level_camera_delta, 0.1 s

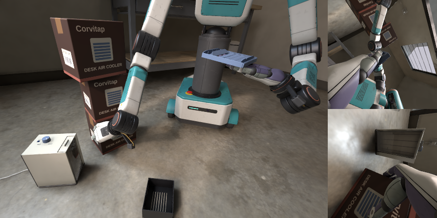R -222 464 562, -6 62 78, -93 24 -27, 93, tips 15 -10 122, 21 103 119, 4 106 123, -13 106 119, -29 101 99. L 261 40 474, -36 -93 3, 80 -33 -51, 27, tips 55 -104 74, 27 -141 92, 5 -150 97, -18 -142 92, -40 -121 80. Camera 575, 3 49 87, 100 -5 0

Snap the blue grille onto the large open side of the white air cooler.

R505502511503502501491t500500500i500498501m498491502r499492502l500501499 L500500500500500500501t499500500i500500500m500501501r500500500l500501500
